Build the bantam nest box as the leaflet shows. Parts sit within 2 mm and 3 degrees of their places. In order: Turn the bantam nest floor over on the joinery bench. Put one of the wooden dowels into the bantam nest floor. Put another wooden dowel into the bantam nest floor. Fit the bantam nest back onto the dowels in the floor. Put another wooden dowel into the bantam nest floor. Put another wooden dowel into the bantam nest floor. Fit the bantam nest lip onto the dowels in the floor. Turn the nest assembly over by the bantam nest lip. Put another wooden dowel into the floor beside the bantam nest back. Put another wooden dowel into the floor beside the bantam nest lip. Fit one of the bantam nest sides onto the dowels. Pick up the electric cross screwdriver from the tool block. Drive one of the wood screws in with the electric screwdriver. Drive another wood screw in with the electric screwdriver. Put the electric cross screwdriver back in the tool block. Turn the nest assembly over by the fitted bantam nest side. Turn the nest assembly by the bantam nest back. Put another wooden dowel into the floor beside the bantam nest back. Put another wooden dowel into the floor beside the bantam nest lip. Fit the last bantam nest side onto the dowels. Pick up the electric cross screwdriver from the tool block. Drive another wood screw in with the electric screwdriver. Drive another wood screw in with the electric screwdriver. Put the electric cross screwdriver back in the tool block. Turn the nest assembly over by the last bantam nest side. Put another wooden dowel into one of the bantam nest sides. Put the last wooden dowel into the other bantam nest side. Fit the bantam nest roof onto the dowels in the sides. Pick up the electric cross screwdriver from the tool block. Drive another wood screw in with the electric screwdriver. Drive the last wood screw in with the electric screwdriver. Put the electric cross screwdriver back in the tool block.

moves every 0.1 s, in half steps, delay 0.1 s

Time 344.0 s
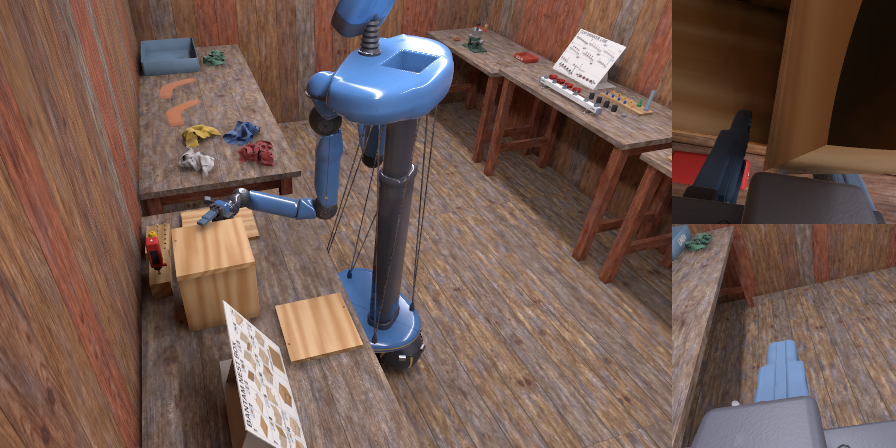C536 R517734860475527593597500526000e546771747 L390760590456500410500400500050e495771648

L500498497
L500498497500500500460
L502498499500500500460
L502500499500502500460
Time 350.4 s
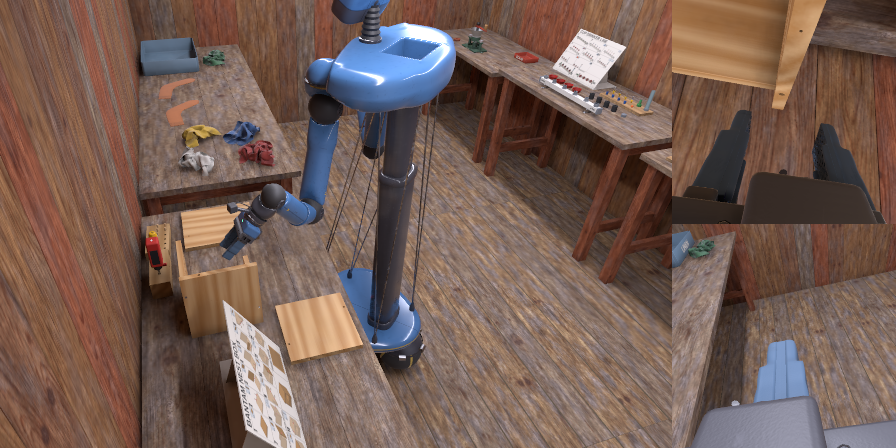C536 R517720860475527593597500526000e546759748 L421742545435571474532495406050e483752616

hold
hold
L500498500
hold
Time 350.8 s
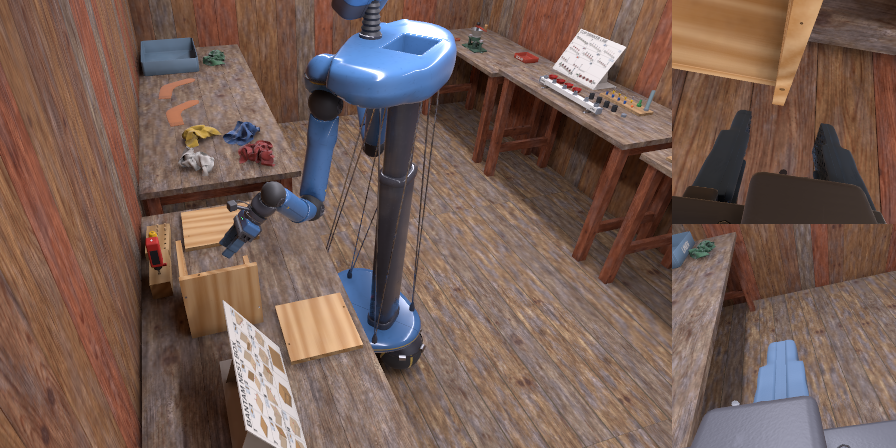C536 R516720860475527593597500526000e546757747 L421742545435571474532495406050e483751617

hold
B499503504
B496509511
B492517521
B488523529
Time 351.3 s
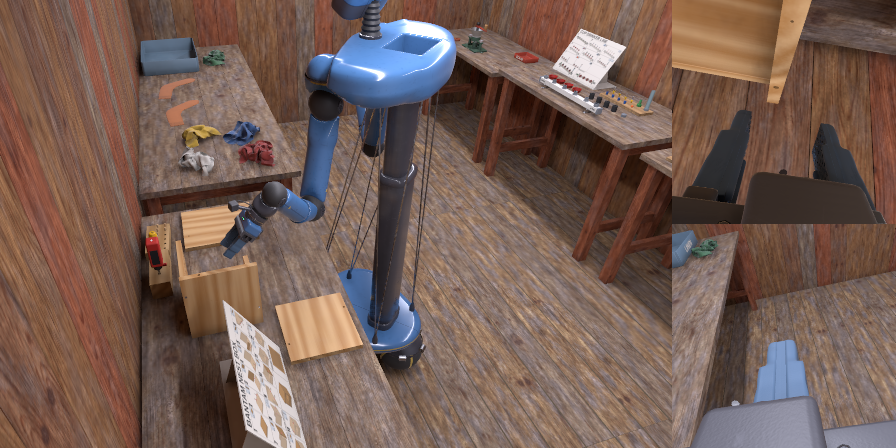C536 R512721858473527592596500528000e544757743 L424741540435571472535494406050e485751611

B485529537
B483534543
B481537547
R502498499 B480538549
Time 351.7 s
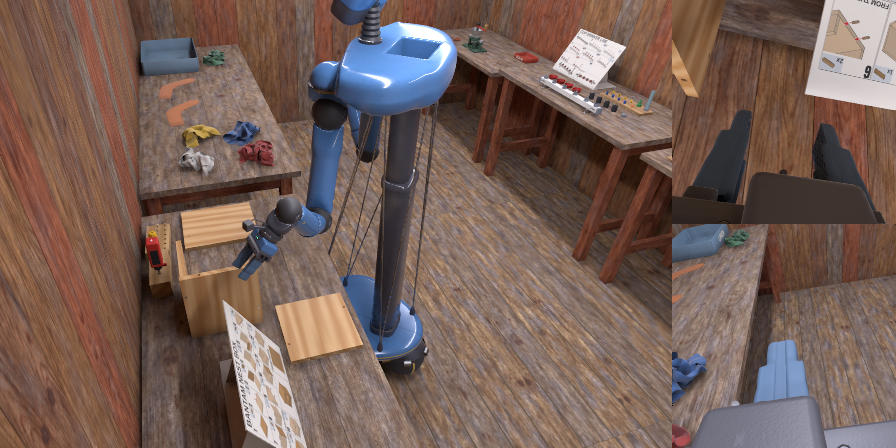C536 R491720836462527588592500540000e536757727 L442742511439571464546495411050e495751588

B480538550
B480537550
B481535547
B483532542
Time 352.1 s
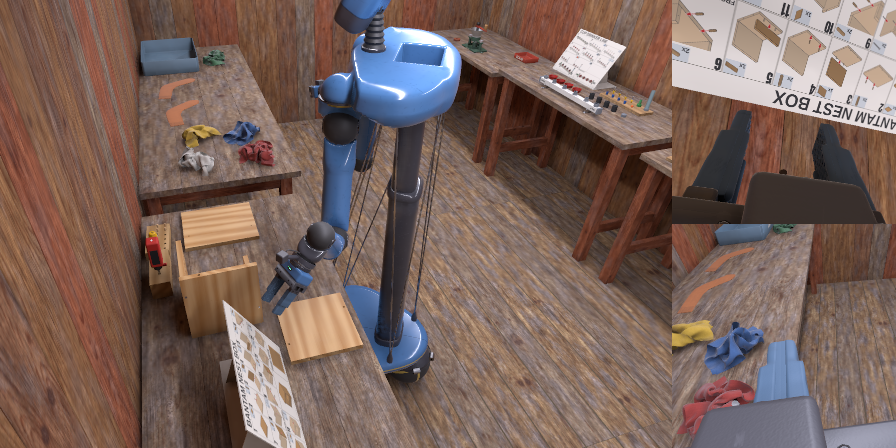C536 R469720808449527582585500553000e530757707 L470742479445571456559495419050e510751564

B486528536
B489522529
B493516521
B496508511
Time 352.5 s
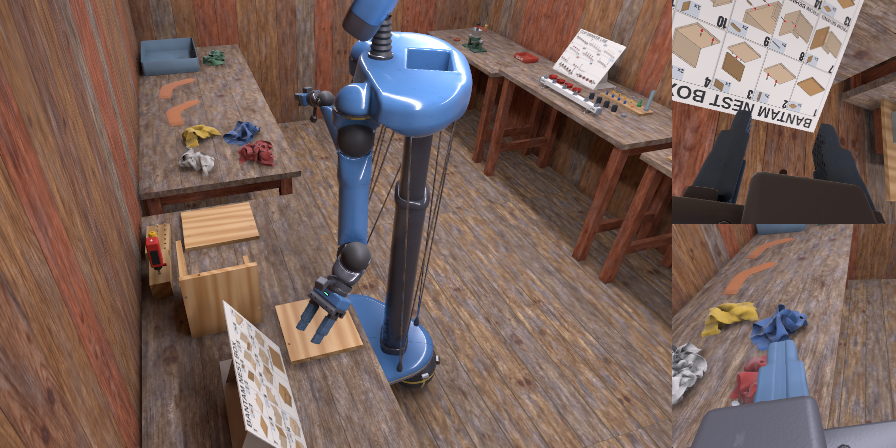C536 R458719788441526576579500561000e528757697 L491743461450571451566495425050e520751552

hold
hold
hold
hold
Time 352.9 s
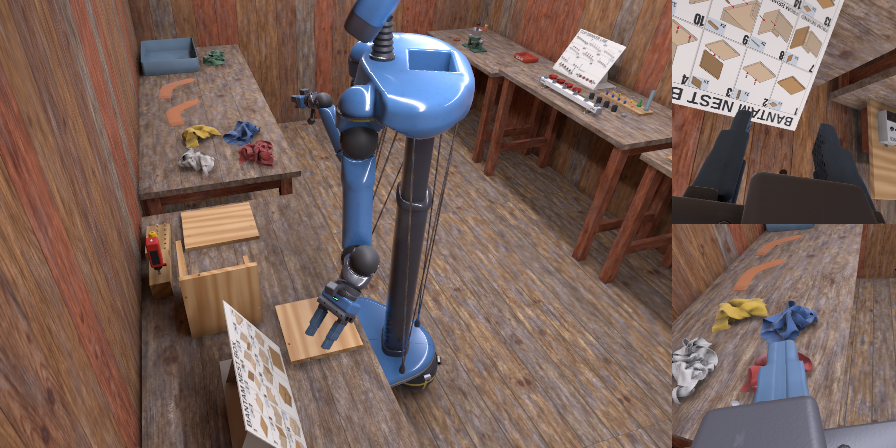C536 R455720785440527575578500563000e528757694 L495742459451571449568495427050e522751550

hold
hold
hold
hold
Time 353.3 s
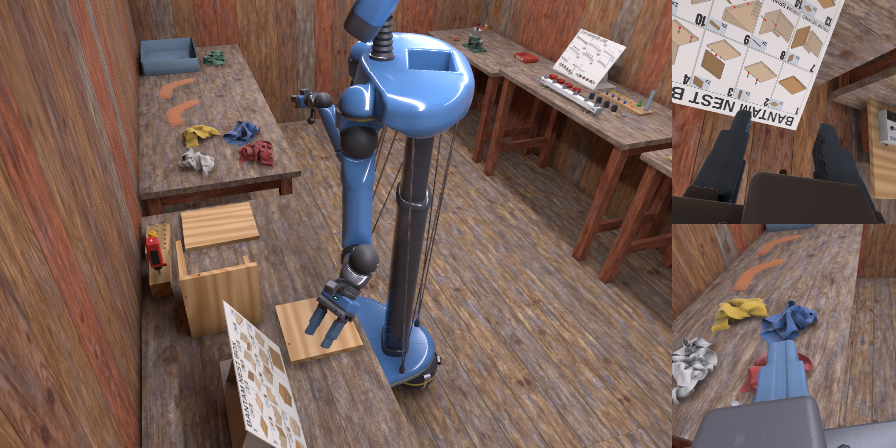C536 R455720785439526575578500563000e528757694 L495742458451571450568495427050e522751550

hold
hold
L478500509496514495500
L455502518491530490500
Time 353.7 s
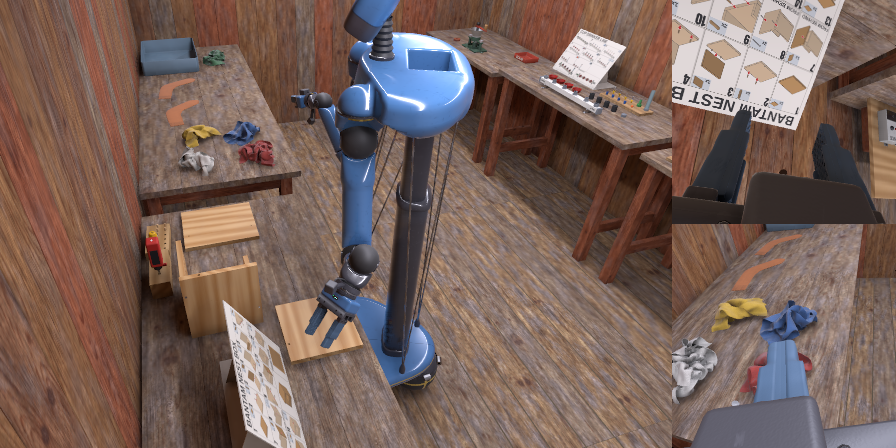C536 R455720785439527575578500563000e528757694 L494742459451571450567494426050e522751550

L439504527488540487500
L431504534487546485500
L423504536485552484500
L420504539482556482500
